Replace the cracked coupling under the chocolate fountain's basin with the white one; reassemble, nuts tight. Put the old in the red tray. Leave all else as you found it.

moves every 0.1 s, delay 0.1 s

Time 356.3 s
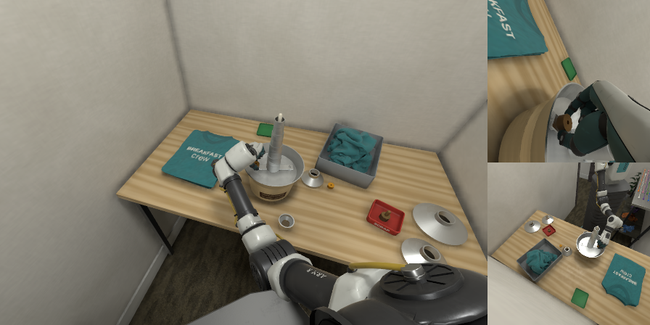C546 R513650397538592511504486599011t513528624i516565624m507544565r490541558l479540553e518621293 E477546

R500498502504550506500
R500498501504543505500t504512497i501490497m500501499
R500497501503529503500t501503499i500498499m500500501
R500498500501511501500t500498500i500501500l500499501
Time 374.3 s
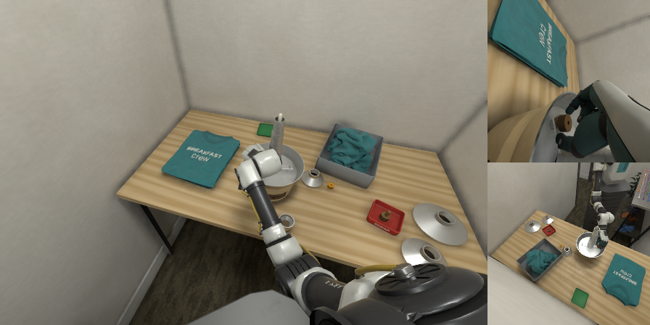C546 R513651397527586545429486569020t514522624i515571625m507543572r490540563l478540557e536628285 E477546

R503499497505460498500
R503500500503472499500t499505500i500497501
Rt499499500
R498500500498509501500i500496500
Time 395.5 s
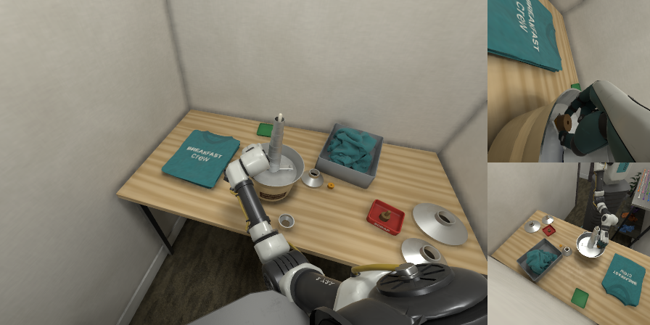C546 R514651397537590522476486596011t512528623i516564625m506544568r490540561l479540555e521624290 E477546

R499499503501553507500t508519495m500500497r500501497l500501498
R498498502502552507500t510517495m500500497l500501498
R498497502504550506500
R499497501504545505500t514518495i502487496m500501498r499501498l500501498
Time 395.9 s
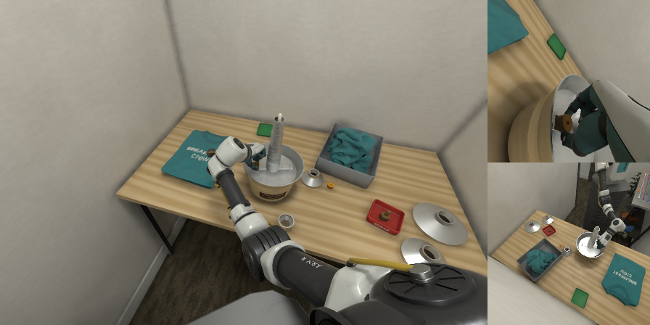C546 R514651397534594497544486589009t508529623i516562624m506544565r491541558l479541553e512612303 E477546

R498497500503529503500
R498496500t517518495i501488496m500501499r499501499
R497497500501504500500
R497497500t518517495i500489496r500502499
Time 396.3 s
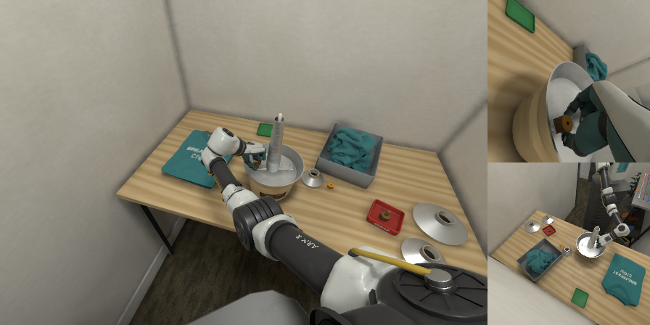C546 R514651397529595490571486569010t507529623i517562624m506545563r490542556l478542551e509605309 E477546

hold
Rt508508499i501495499r500501500
Rt498499500i501500500r500499500
Rt498497500i500502500
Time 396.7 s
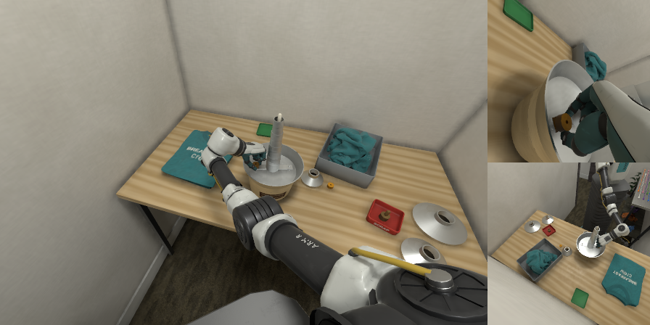C546 R514651397529595490571486569009t509530623i515562624m506545563r490543556l478542551e509605310 E477546

Rt500495500i500504500r500499500
Rt504493500i500506500m500499503r500499502l500499501
Rt508493501i500508501m500500506r500498506l501497503
Rt507496501i500505501m500500506r500500505l501498505
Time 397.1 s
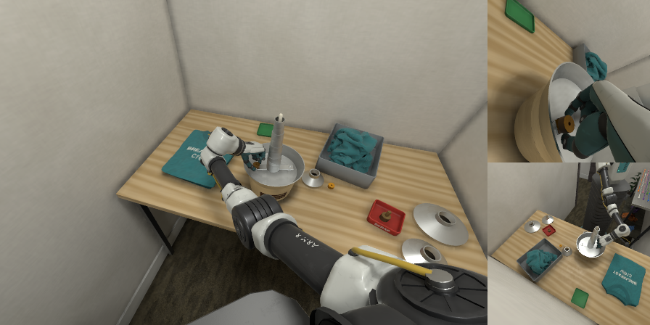C546 R514651397528595490572486568017t507524623i516567624m506545563r490542556l478541551e509604309 E477546

Rt505499501m500500506r500499503
R500495498500501500500m500499505r500500502l500500502
R500491498500502501500i499500500m500499504r500500502l500500502
R499483498500503501500m500500503r500500502
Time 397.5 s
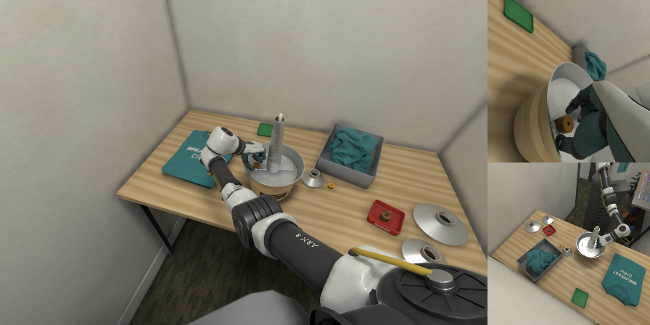C546 R514651397528595490572486568022t514521624i516572625m506544572r490540562l479539556e509604309 E477546

R500474498501503501500r500500502l500500502
R499470494501501502500t501500500r500500502l500500502
R500471487500497505500r500500502
R500476479500493509500t500498500i500502500r500500502l501500502
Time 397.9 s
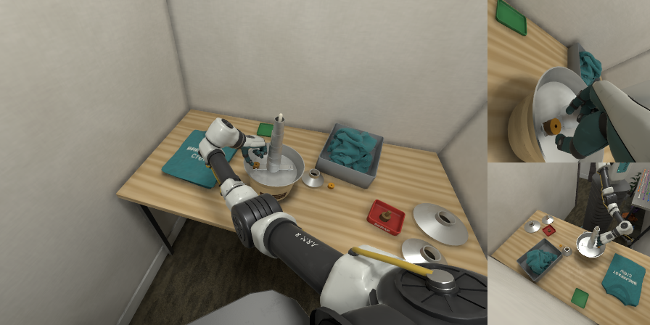C546 R514641396525596490574487566022t515521624i515572625m506544574r490541564l478539558e509606307 E477546

R502482473501489511500t500498500
R502487469501487513500
R502488469501487514500
R502488469501487514500
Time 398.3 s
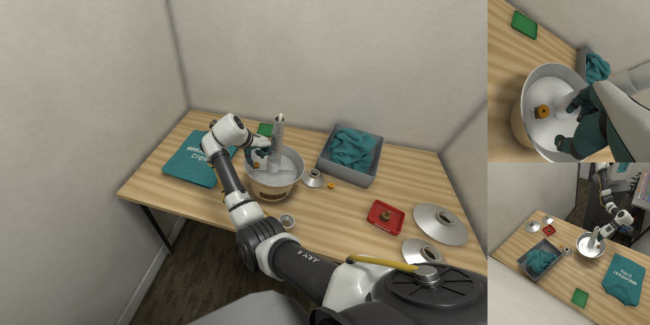C546 R514636387513599493566497575025t515519624i515574625m506544574r490540566l479539560e512615299 E477546

R502489469501487514500
R503490470500487513500
R504490473500488513500
R512492479500489511500
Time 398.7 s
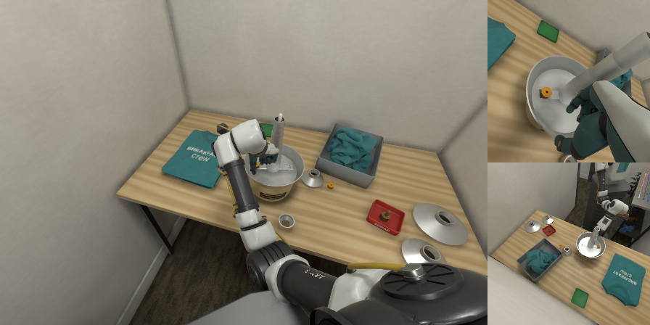C546 R514632374492600495549509587025t515519624i515574625m506544574r490541566l479539560e520624288 E477546

R523495488501490508500
R534498498501491504500
R544501507501492502500
R550503512501493500500
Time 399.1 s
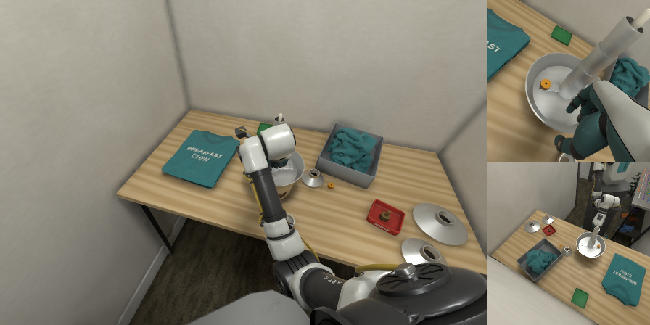C546 R522630370484598494536512592025t515519624i515574625m506544574r490541566l479539560e536627288 E477546

R553504513501494500500
R551506513501495500500
R550508514502496499500
R547513514503498498500
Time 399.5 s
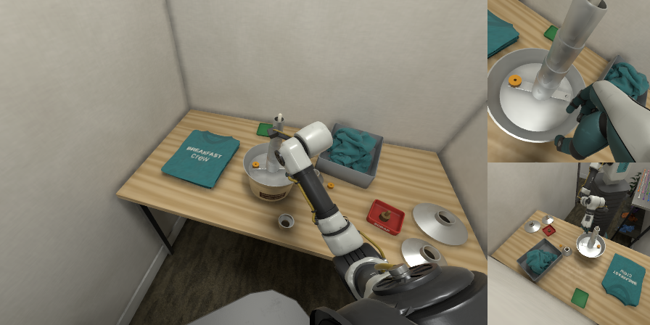C546 R543633376484599494528511595025t515519624i515574625m506544574r490540566l479539560e570621289 E477546

R545520514504502498500
R543527514505505497500
R541530514505507496500
R539532514506507496500
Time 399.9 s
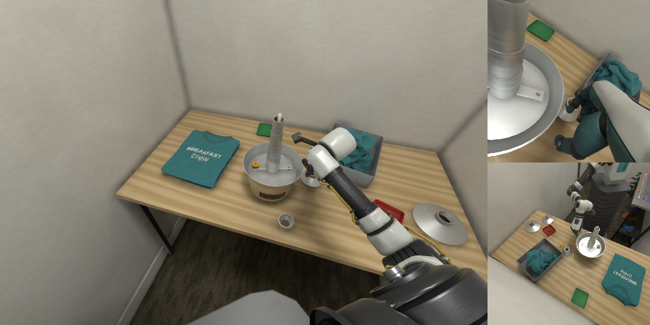C546 R564643383488599499530505595025t515519624i515574625m506544574r490541566l479539560e590611285 E477546

R539532514506508496500
R540533514506508496500
R540533514506508496500
R538532513506507496500
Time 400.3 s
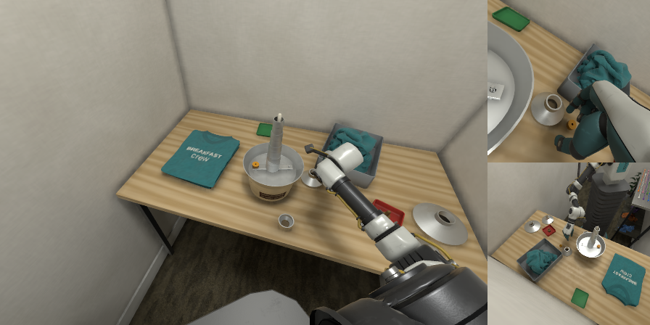C546 R578654388492599507539497592025t515519624i515574625m506544574r490541566l479539560e590612283 E477546

R536531513506507496500
R529525511505506497500
R520518507504505498500
R511510504502503498500
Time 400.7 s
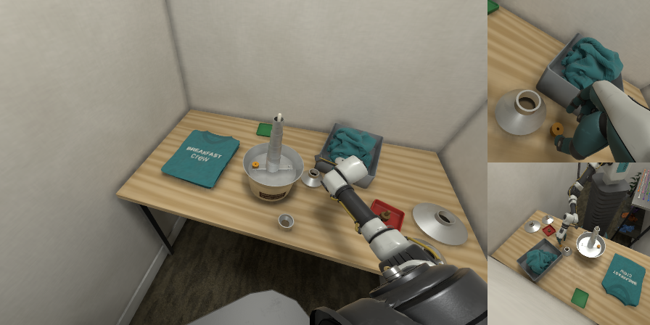C546 R593667394497599514547489588025t515519624i515574625m506544574r490541566l479539560e586614285 E477546

hold
R500499500
hold
hold
R499513500
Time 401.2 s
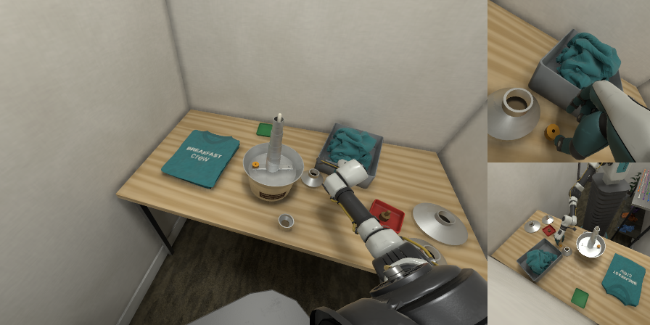C546 R597670395499599516549487586025t515519624i515574625m506544574r490541566l479539560e584615286 E477546

R498527500t500501500
R498531500
R498523500
R499513499
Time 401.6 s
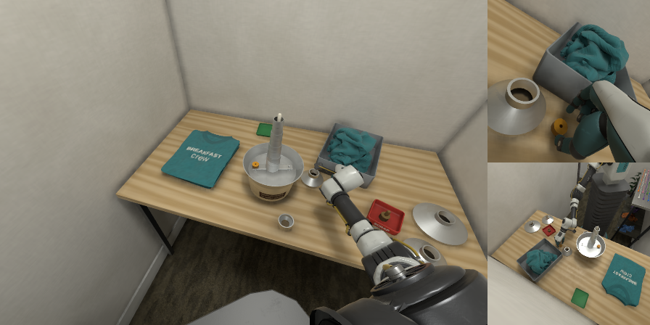C546 R597679396499599516549487586025t515520624i515574625m506544574r490541566l479539560e578617288 E477546

hold
hold
Rt500505500i500494500
Rt500511500i500488500
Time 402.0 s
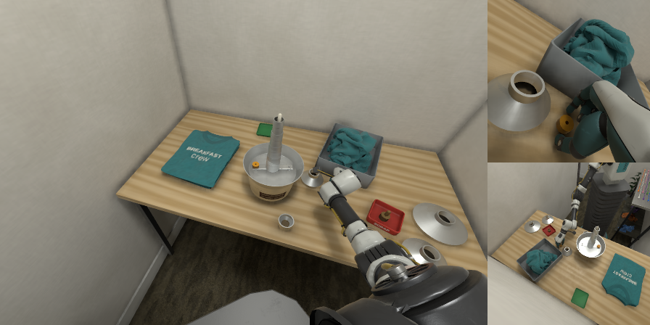C546 R597682396499599516549487586024t515520624i515574625m506544574r490540566l479539560e576618289 E477546

Ri501488500
Rt500510500i500494500
Rt500502500i500495499
Rt501509497i502488496m500500498r500500498l500500498
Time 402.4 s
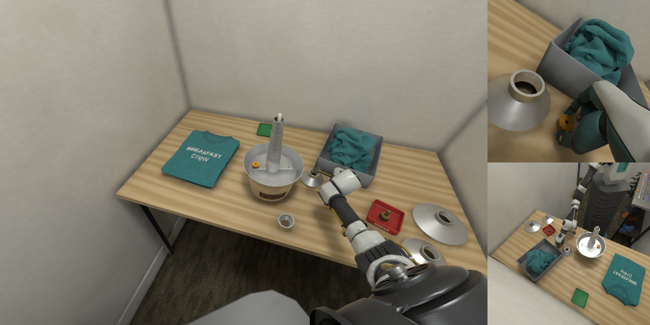C546 R597682396499599516549487586013t515527625i515566626m506544574r490540566l479539560e576618289 E477546

Rt501516494i503480493m500500497r500500497l500500497
Rt502519494i504480493m500500497
Rt502521494i503480494m500500497r500500497l501500497
R499496499m500500497r500500497
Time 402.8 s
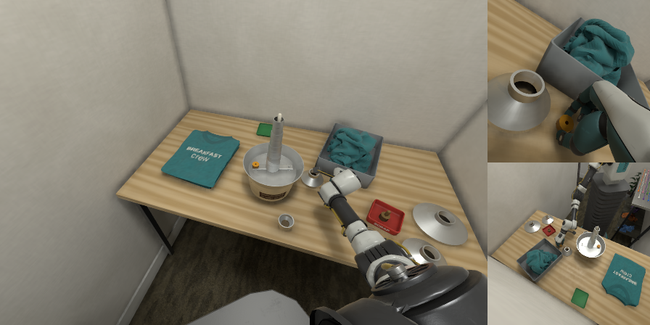C546 R597682396499599516549487586012t515527624i516564625m507544571r490540563l479539557e576618289 E477546

R499493499m500500497l501501498
R500487500i503480493m500500497r500500497l500500498
R500482500
R499477500m500500497r500501497l500500498
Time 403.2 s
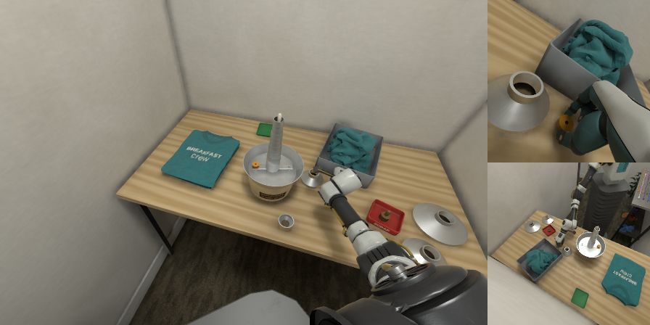C546 R597680396499599516549487586012t515527624i515564626m507544568r490540560l479539554e579617288 E477546

R499475499
R499478499m500500497r500501498l500501498
R499483499
R499490499m500501498r499501498l500501499
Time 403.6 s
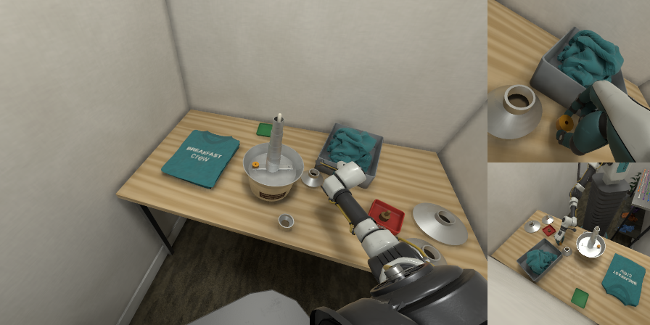C546 R597671396499599516549486586012t515527624i515564626m507544565r490541557l479540552e583615286 E477546

hold
hold
Rr500501499l500501499
hold
R497496499500499500500
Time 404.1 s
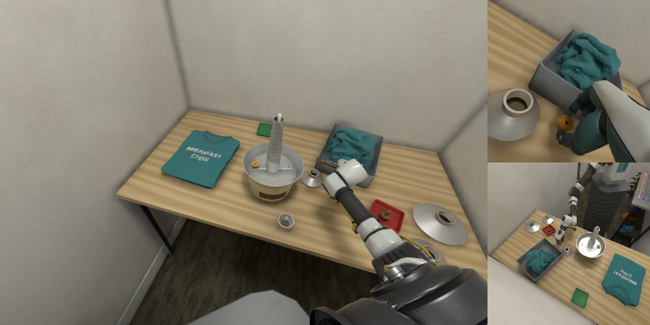C546 R597670396499599516549487586012t515527624i515564626m507545563r490542556l478541551e584615286 E477546

R494490499500496500500
R490481498500492500500
R484471498500487500500
R479464497500483499500
